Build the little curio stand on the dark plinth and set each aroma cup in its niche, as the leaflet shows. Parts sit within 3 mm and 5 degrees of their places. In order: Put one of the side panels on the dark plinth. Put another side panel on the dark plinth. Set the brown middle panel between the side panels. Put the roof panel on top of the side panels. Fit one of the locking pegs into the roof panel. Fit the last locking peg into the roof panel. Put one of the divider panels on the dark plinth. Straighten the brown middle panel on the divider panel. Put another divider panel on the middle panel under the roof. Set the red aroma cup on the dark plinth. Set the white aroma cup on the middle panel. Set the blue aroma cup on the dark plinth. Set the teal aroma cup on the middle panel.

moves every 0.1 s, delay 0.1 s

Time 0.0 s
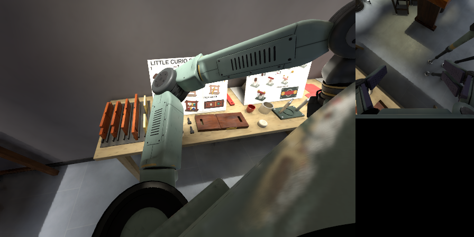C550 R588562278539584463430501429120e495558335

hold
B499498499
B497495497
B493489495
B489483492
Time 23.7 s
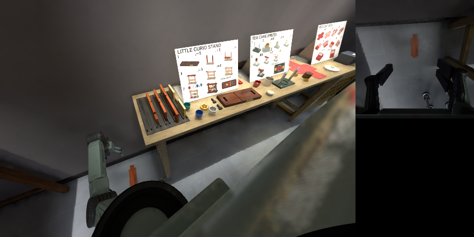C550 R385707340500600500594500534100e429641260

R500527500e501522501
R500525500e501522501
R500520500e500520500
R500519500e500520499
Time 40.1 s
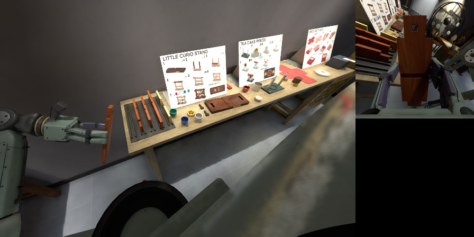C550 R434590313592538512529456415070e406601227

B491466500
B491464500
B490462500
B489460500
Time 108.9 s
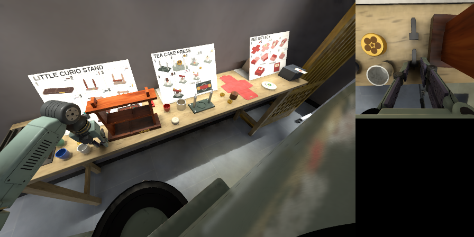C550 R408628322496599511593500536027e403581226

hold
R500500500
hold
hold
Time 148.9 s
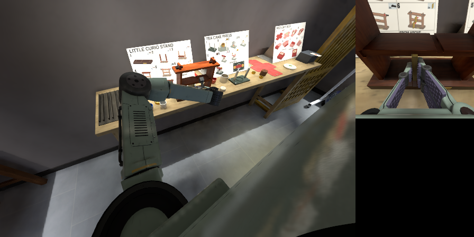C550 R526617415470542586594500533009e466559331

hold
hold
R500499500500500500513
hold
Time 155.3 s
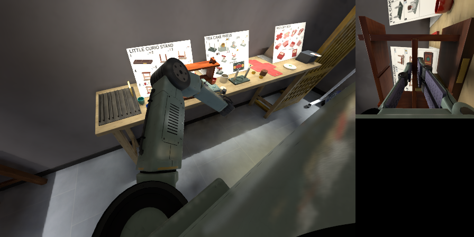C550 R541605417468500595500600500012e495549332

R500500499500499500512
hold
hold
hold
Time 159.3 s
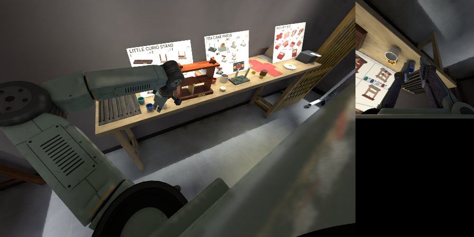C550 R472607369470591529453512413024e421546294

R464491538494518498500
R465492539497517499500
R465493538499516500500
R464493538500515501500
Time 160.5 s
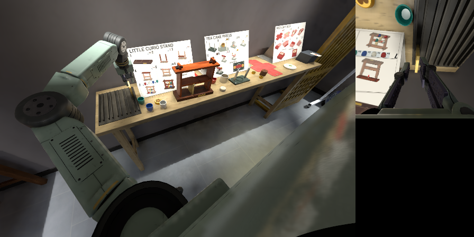C550 R424599415484592537409502458024e424557303

R491510513502503503500
R497509507
R499504503
R501501501
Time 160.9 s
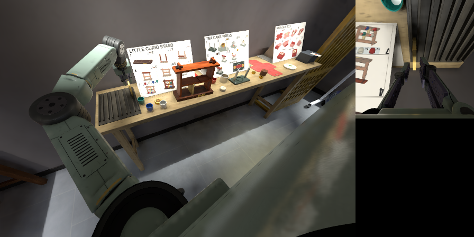C550 R422603418483591539408500460024e425559305

R501500500500500500500
hold
hold
hold
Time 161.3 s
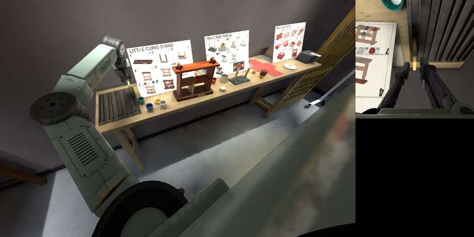C550 R422603418483591539408500460024e425559305

R499508504
R498516507
R497521508
R496521508
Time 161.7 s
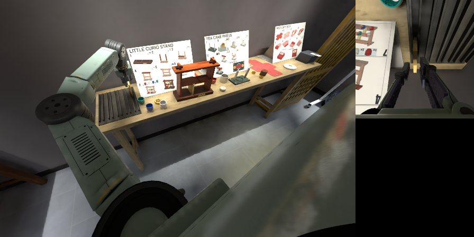C550 R421609421483591539408500460024e426562307

R496518508
R497516507
R498512505
R498508503
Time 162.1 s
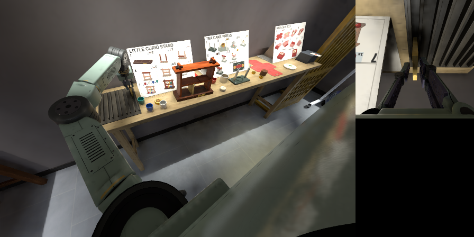C550 R420616424483591539408500460024e427566310

hold
hold
R500500500
hold
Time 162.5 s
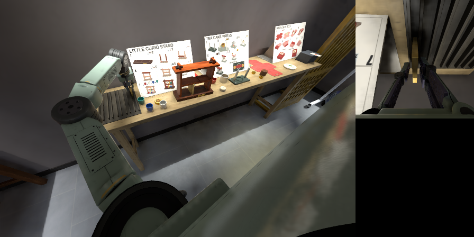C550 R419616424483591539408500460024e428567310

hold
R500500500500500500476
hold
hold
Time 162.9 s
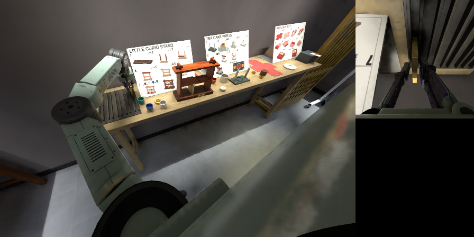C550 R419616424483591539408500460018e428567310

hold
hold
hold
hold
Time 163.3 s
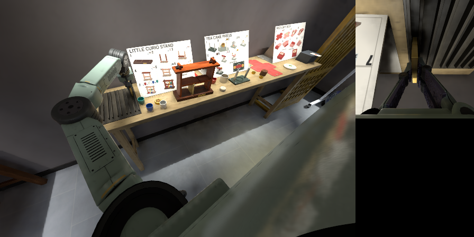C550 R419616424483591539408500460010e428567310

hold
hold
hold
R500488500
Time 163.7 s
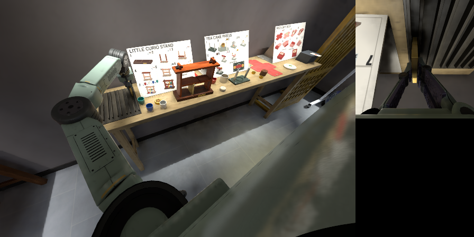C550 R419616424483591539408500460009e428567310

R501475500
R504462497500497499500
R508458492501493497500
R515465483502485494500
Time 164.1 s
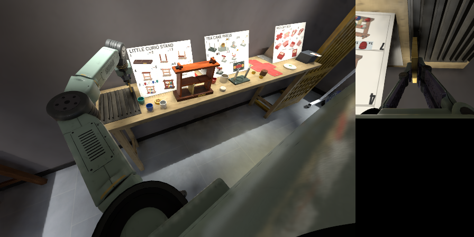C550 R421602423483591539410502456009e428559309

R521474475503477491500e488486483
R525478471503473490500
R526480469503473490500
R526480470503473490500
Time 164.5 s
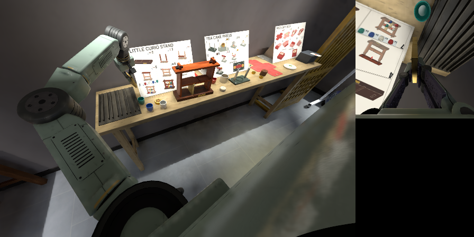C550 R431592411481591537433516427009e423553301

R526480470503473490500
R526479471503473490500
R526480471503473491500
R527480471504473491500
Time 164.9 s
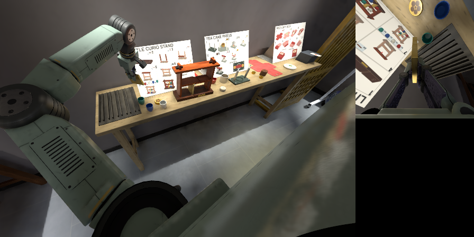C550 R443583398479591535471528409009e422545295

R528481472505473490500e499489491
R530483474506473490500e498500497
R530487477506474491500e499502500
R533490481508474491500e502496500
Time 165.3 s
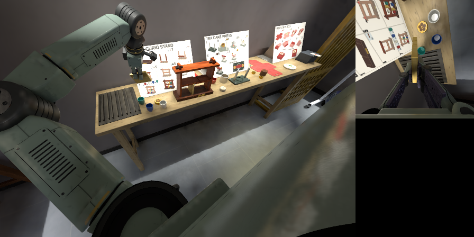C550 R455575386478591535513538408009e421543292

R536491484510475490500
R539494488511475489500
R540498491512476489500
R542502495514478489500e507500510
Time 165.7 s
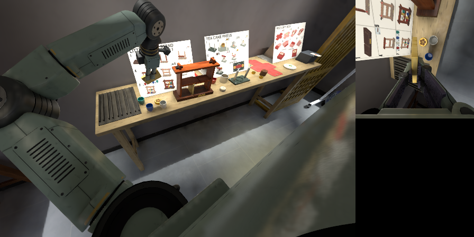C550 R472573381477588541551547428009e423539293

R544505498516480488500e507514519
R546508502516481487500e509516523
R548511506518481486500e514510524
R549513509519483486500e517507524
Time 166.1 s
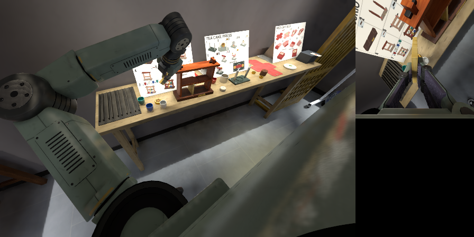C550 R492576381479580556577549459009e428544302

R551517511519485485500
R551518513519487484500
R551518514520488483500
R550518514520489483500
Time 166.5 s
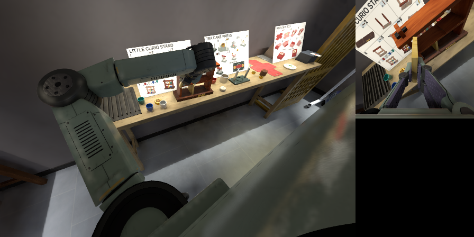C550 R514584386482566573593536490009e439548314

R551519514519490482500
R550519515519492481500e535519527
R546518516518493482500e534521524
R531514518513495486500e526520517
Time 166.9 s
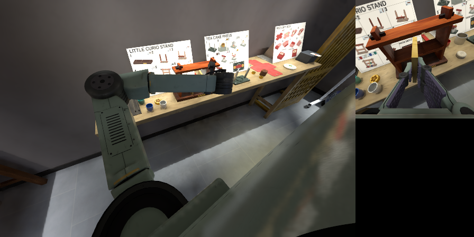C550 R535592393487548587599510509009e454557326

R516511520508497491500e515516510
R504507518504499496500e505509504
R498504513
R497501507500500499500
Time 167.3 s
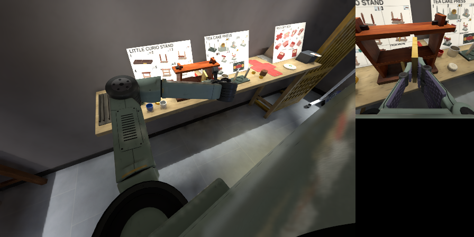C550 R539595400488542590599501512009e458561329

hold
R498499500500500500500
R499499500
hold
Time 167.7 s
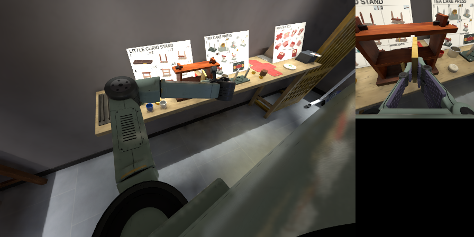C550 R539595400489543590599501512009e457561329

hold
hold
R498499503
R497499506
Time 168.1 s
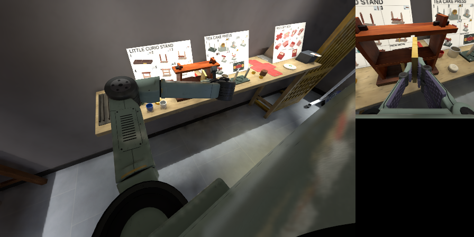C550 R539595401489543590599501512009e457561329

R497499505499500500500
R498500502
R498500501
R498500501
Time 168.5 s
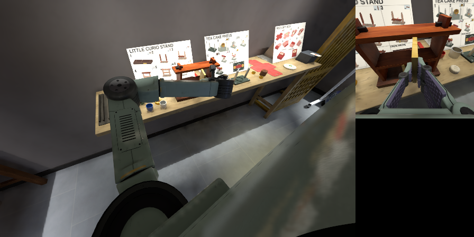C550 R538595402489543589599501512009e456561328

R500500501500497500500
R502500501500494500500
R504500502500492501500
R504500503501491501500
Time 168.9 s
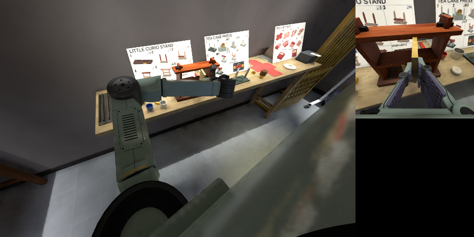C550 R538595403482544588598501520009e461562330

R504500502501491500500e522495506
R504500502500492500500e519492504
R503500503500494500500e515490502
R501500504501496500500
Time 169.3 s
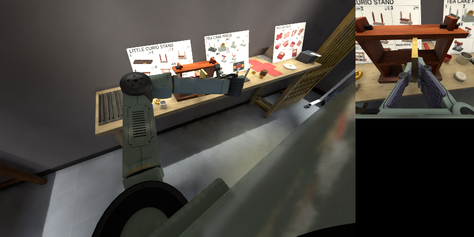C550 R540595404471543586595501531009e470559332

R500500503
Re502497500
hold
hold
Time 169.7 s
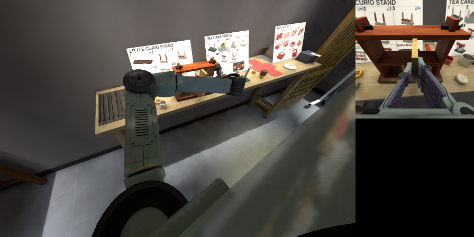C550 R540595405470542586595501533009e471558332

hold
R497500508
R495500516
R493500520500499499500
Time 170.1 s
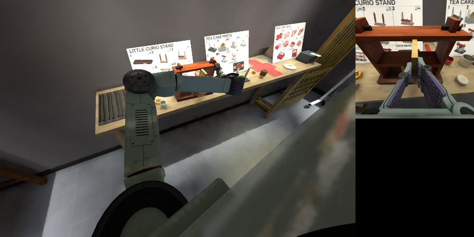C550 R539595408470542585594501533009e471558332

R493500519
R494500519
R493500518
R495500514500501500500
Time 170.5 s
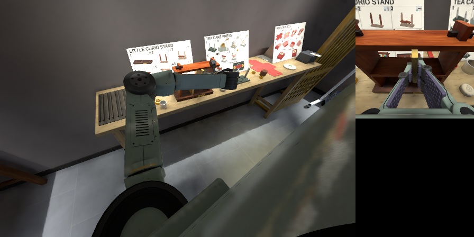C550 R536595417470543585594500534009e471559333

R496500510
R498500505
hold
hold
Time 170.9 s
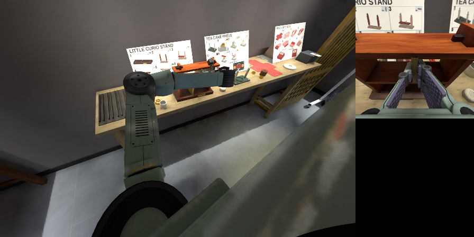C550 R535595419470543585594500533009e470560333

hold
hold
R500500500500500500513
hold
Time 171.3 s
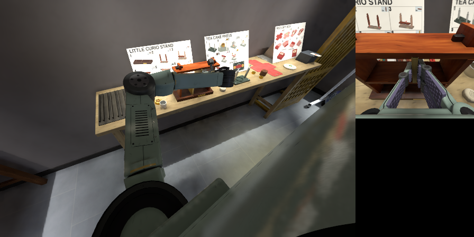C550 R535595419470542585594500533010e470560333

hold
hold
hold
hold
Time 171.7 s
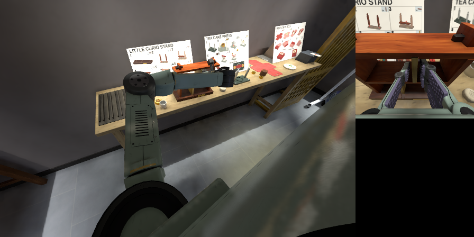C550 R535595419470542585594500533023e470560333

hold
hold
R504500489
R508500478
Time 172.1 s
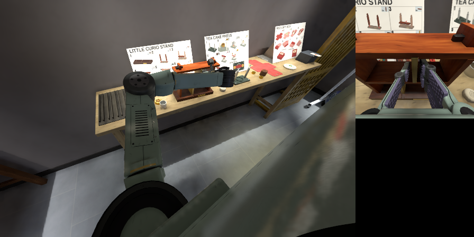C550 R536595418470543585594500533023e470559332

R510499473
R509500474
R508500479
R505500487
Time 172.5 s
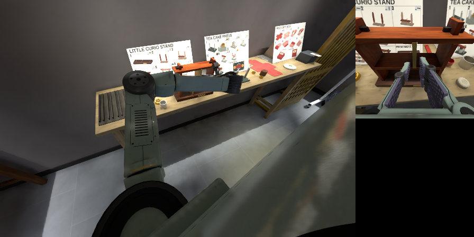C550 R539595407470542586595500533023e470559332

R502500494
hold
hold
R511500500499503500534
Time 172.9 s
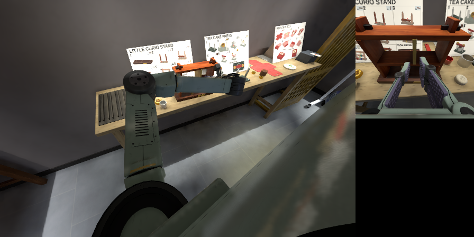C550 R540595405470542586594500533023e471558332

R524499500498508500500
R537499501498512499500
R545500503498514499500e516500503
R550504508498515499500e520503504
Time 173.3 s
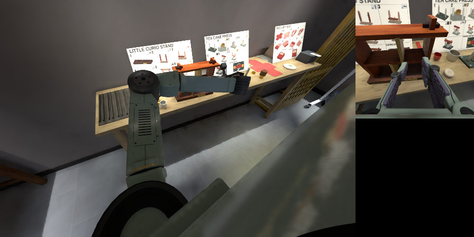C550 R555595406484545588598500518043e476559334

R549508513498515499500e521506504
R543514522498512499500
R532519530499508499500
R520525537
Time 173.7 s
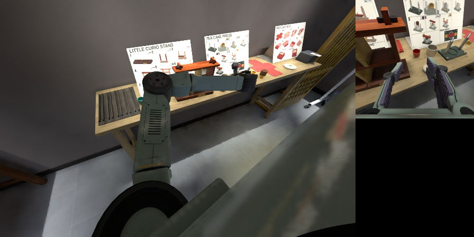C550 R573600415499548588600499501057e487563336

R507528540500501500500
R497528539501498500500
R491527537501496500500
R491522530501496500500
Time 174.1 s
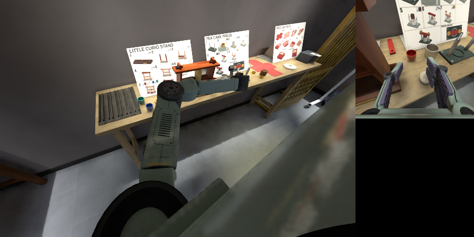C550 R573612432497548588600500504057e496572336

R493516523
R496510515
R497506510
R498503505
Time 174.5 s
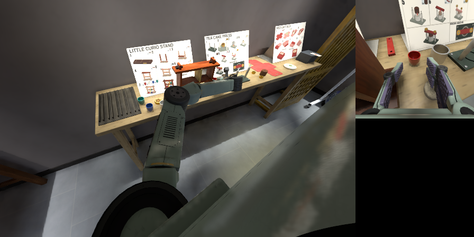C550 R572616439495547588600500506057e499576336

hold
hold
R500500500
hold
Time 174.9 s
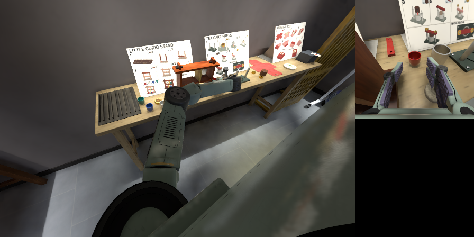C550 R571617440495547588600500506057e499576336

hold
R499506510
R499511521500499501500
R499513524
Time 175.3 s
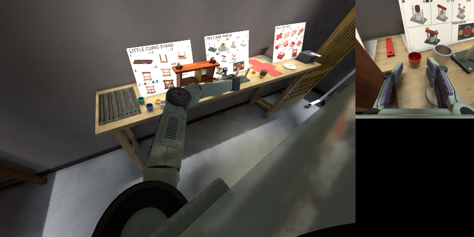C550 R571619444494547588600500506057e503578336

R499511521
R498509517
R499506512
R500503506
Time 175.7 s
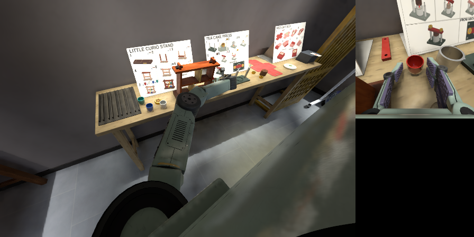C550 R571623452494547588600501507057e511582334

hold
hold
hold
hold
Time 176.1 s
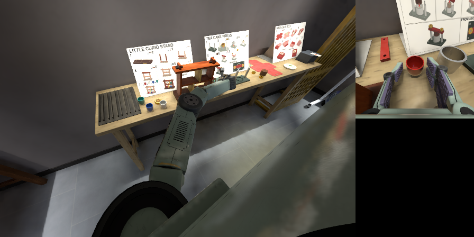C550 R570623452494547588600501506057e511582334

R500500500501500500460
R500500500501500500460
R500500500500500500460
R500500500499500500460
